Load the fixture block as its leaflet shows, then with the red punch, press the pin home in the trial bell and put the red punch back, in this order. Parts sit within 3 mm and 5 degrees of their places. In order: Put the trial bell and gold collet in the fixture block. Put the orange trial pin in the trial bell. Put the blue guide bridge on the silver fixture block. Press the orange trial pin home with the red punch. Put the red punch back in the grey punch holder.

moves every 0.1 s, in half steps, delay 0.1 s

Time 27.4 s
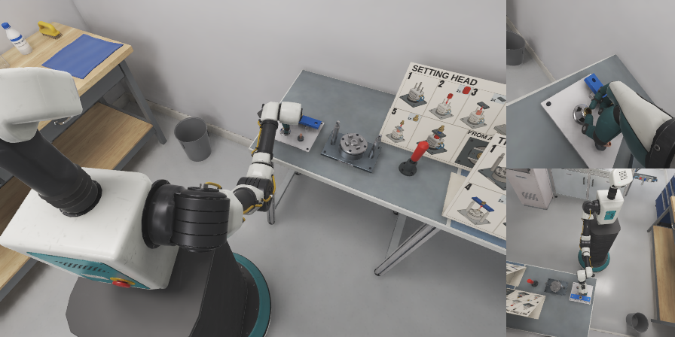C556 R517724446500600500511500599004t518532607i519559608m506543565r490541557l479540552e487683348

R501450496
R504430495500502500500
R513414492500508500500m500501499r500501499l500501499
R526402483500518500500
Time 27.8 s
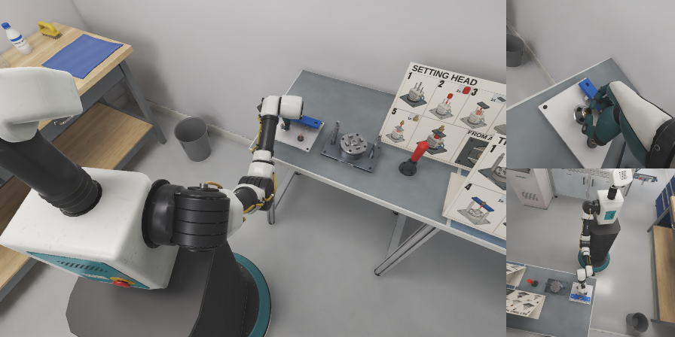C556 R518712445500600500513500599004t518532607i519559608m506545563r490542557l478541551e489682349

R539398477500524500500
R547394473500526500500
R556402470498524499500
R569414464498522499500
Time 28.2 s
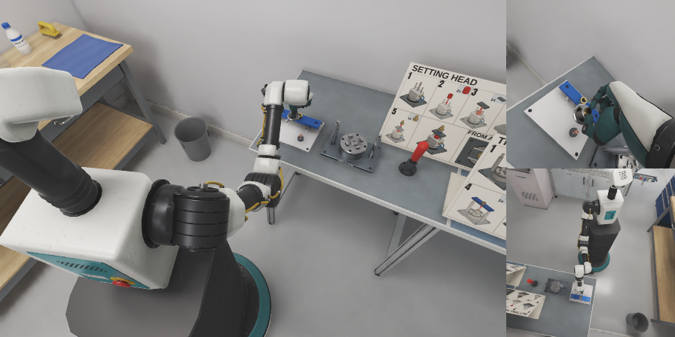C556 R527694441500600501529499596005t518532607i519559608m506545562r490542556l478542551e495679350

R583434460498520499500
R592452457500516500500
R597472454500512500500
R602484451500510500500
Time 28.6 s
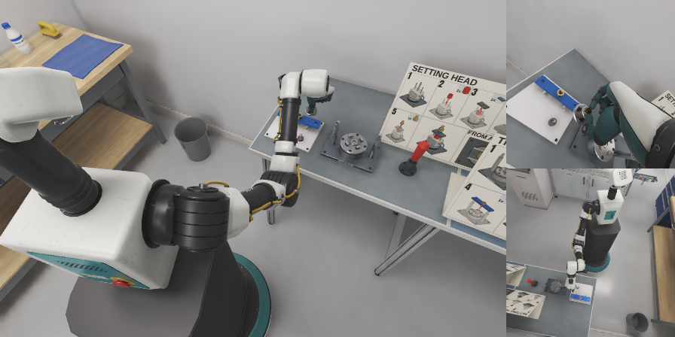C556 R545684433500600500539500592005t518532607i519559608m506545562r490542556l478542551e509674346

R604492452500508500500
R604496454500508500500
R603498456500508500500
R598504457500508500500
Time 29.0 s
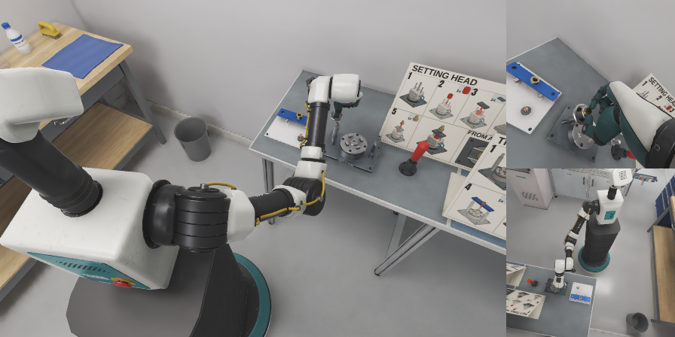C556 R565684424500600500544500590005t518532607i519559608m506545562r490542556l478542551e523668337

R582520462
R560546471501504498500
R533564481
R513572492
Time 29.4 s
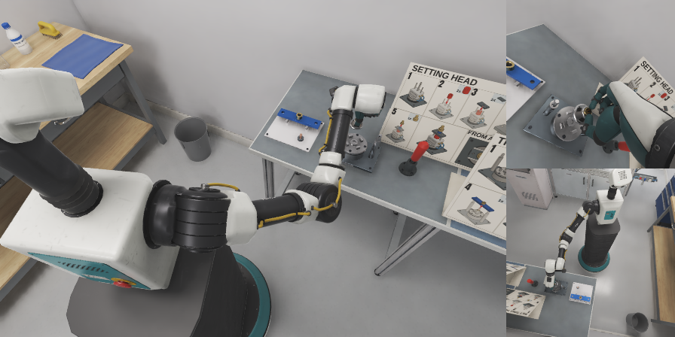C556 R579692419500600500547500588005t518532607i519559608m506545562r490542556l478542551e528666331

R501564496
R496554499
R496536499
R496516499
